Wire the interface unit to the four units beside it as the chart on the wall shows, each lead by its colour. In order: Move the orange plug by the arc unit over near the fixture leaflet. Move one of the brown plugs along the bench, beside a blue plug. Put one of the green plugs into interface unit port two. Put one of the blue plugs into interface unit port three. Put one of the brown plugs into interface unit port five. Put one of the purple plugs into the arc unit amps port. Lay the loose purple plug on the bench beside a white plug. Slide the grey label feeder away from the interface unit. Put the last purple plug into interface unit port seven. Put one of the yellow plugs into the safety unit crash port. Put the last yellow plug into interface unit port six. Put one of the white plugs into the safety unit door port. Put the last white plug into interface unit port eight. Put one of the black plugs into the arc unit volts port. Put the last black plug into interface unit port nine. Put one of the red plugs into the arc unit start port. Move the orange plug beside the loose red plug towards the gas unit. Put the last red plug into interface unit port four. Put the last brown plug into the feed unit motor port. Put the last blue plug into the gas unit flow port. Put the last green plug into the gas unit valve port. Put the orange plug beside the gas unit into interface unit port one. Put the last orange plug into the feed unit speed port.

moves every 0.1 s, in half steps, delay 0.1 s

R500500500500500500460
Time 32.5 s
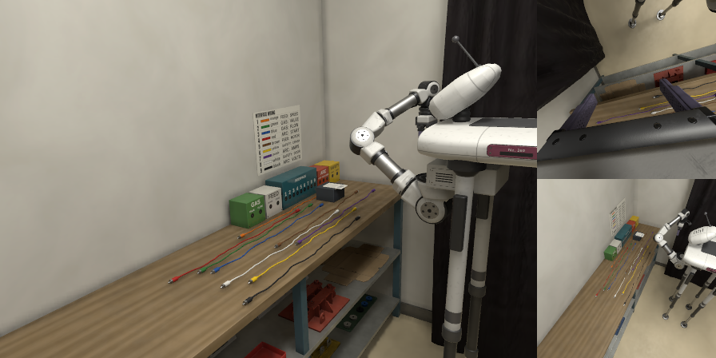C515 R662582648500600500434500425110e587566621

R487506506502500504460
R468516516507500507460e482504486
R445526527511502511500e469506473
R425534535514502517460e462510464
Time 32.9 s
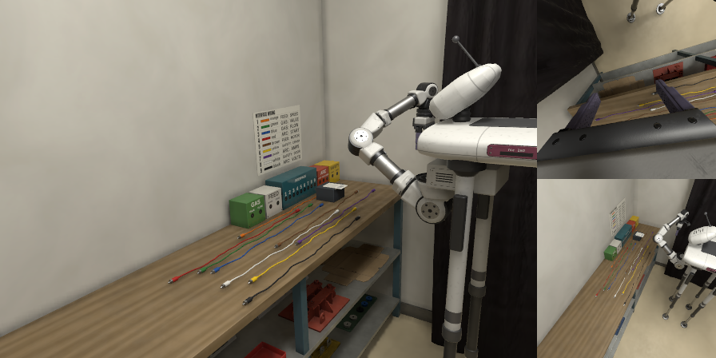C515 R657584650496600504434500425090e585567619

R414538538519502522460e457514463
R410540541521504524460e458520465
R408540543523504524460
R408540543523502526460
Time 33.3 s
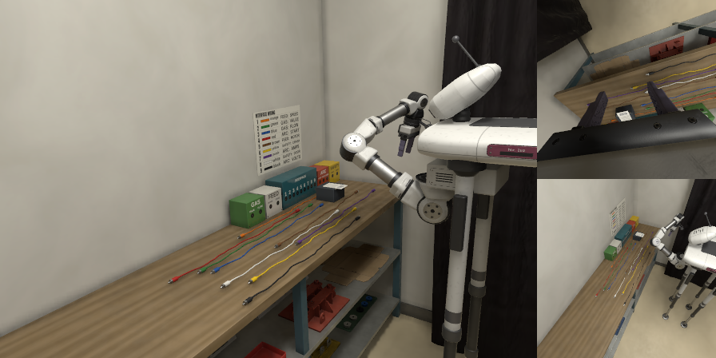C515 R639592658481597517432500427063e577570612

R408540543523502526470
R410540541525504527500e463512444
R410540541525504527500e468500431
R410540541525502527500
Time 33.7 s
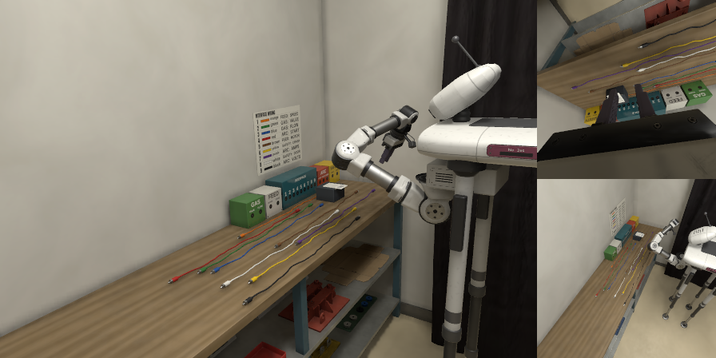C515 R620601667465587534430500428028e568575603

R412540542525502525500
R412540542525504523500
R412538540525504523500e467542458
R412538540525504523500e466554464
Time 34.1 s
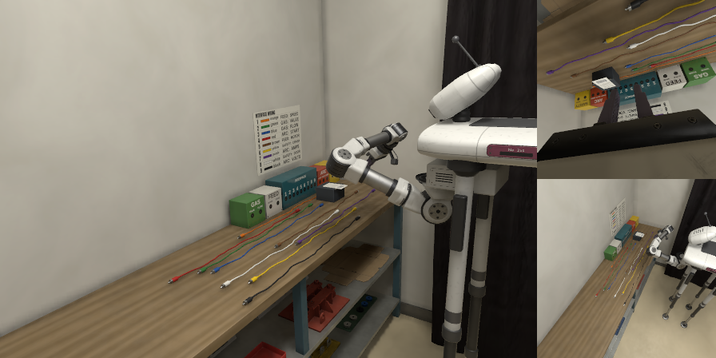C515 R601609676451572549429500430026e561579591

R412540542523504522500e470554465
R412540540523502522500
R422536535520502518500
R437528529516502514500
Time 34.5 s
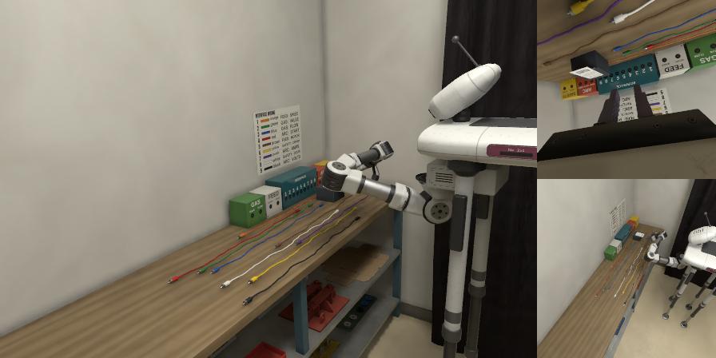C515 R582618685442554561427500431026e555590584

R454520521511502509500
R473512513507500505500
R487506508
R494502505
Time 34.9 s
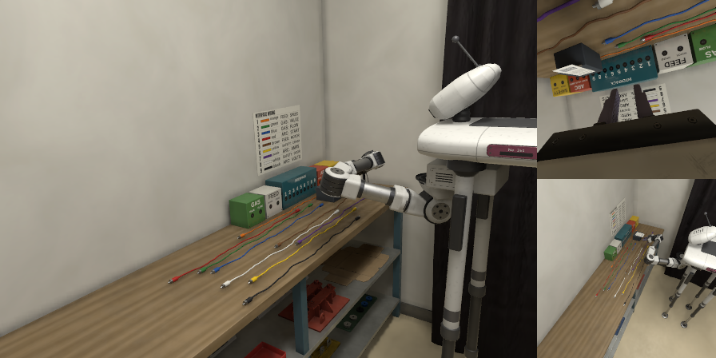C515 R574622688440547565427500432026e553594579

hold
hold
hold
B502498498
B507493492
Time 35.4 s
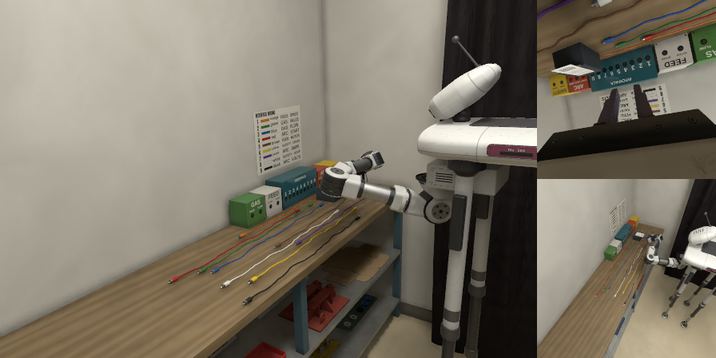C515 R574622689440547565427500432026e553594579

R500502502 B515486483
B522478475
B528471468
B533466462
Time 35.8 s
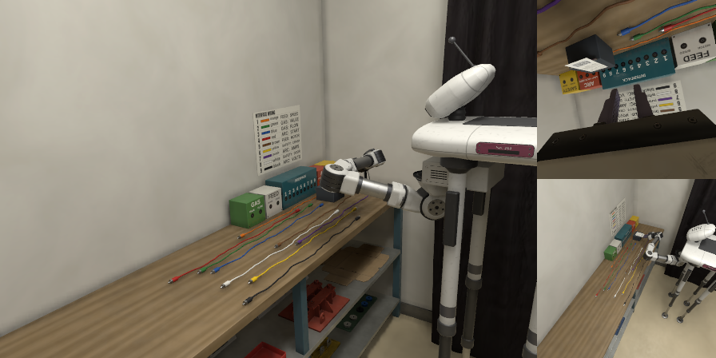C515 R582622705444547568423500436026e555594593

B537462458
B539459455
B540458453
B540458452
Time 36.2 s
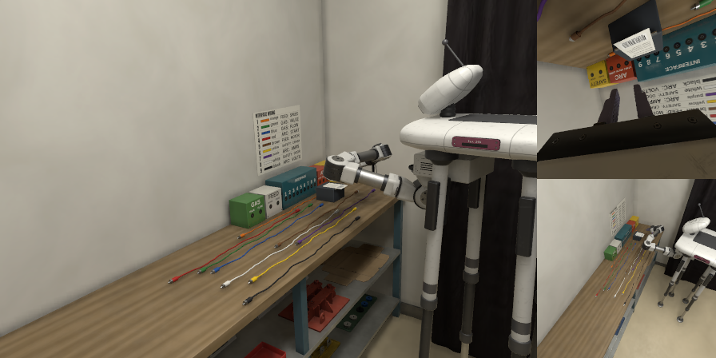C515 R604622739453547575416500446026e563594630

B539459454
B537461457
B533466461
B528471467
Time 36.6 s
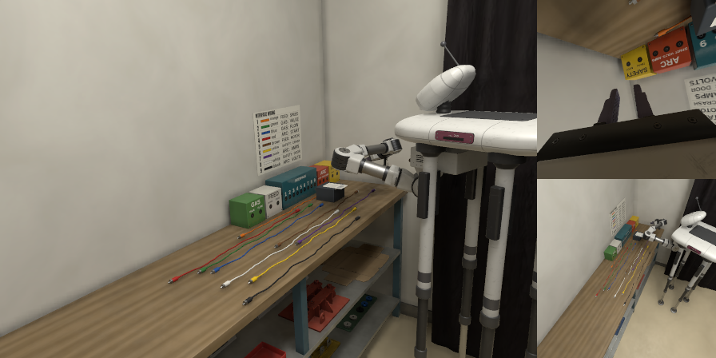C515 R633622772463547580409500458026e577594670

B522478474
B516484482
B508492490
hold
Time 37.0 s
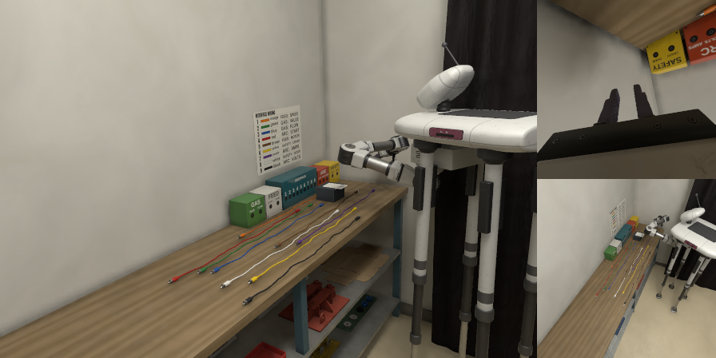C515 R649622787469547583407500464026e588594693

hold
hold
hold
hold
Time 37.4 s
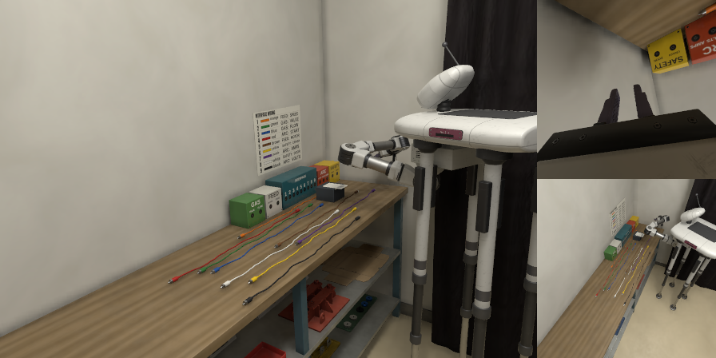C515 R649622787469547583406500465026e589594694

hold
R475506497500500500537
R451514496498498500500
R447516494494488497500
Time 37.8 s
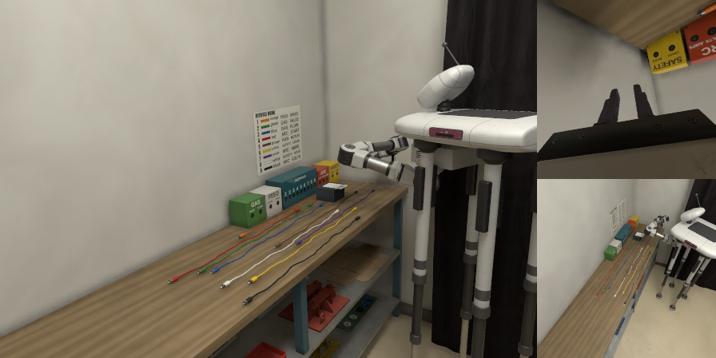C515 R646623787468547583407500464026e588595692

R457512495487476493500
R463510496483470492500
R465510496483466490500
R467508496483466488500
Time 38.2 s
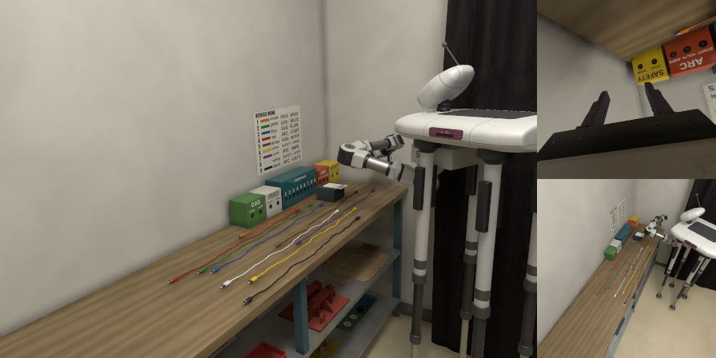C515 R637625786458556571414500449063e587594691

R469508495484466488500e515500526
R471508495484466488500e513506527
R471508497484466486500
R471508497486466485500e514492518
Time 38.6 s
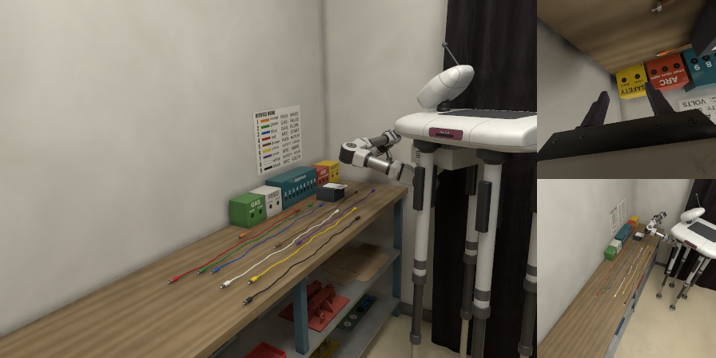C515 R630627785448568552430500429063e590594696

R473508497488466485500e517474512
R471506495488466485500e515478510
R473506497490468483500e510498513
R473508497492468481500e507498509
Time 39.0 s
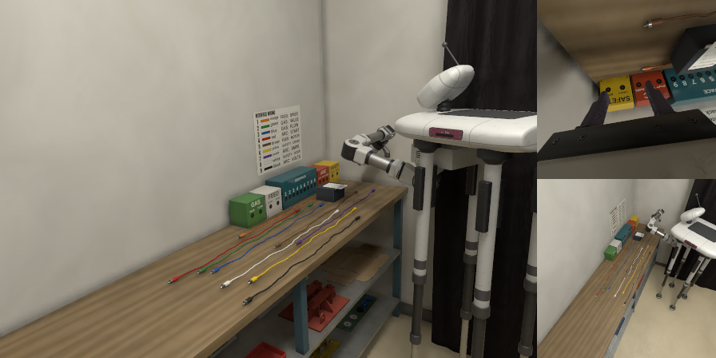C515 R624629785445578532450500414063e594591700

R473508497492466481500e511482505
R473506497492466483500e511484505
R473506497494466481500
R473508497496468480500e500504504
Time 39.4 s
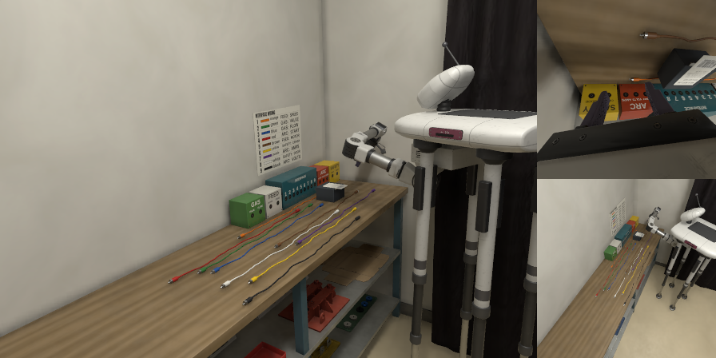C515 R618630784451586514473500404063e595589701

R473508497498468480500e504488500
R475506497498466480500e502492498
R475506497500466480500
R474508499500468480500
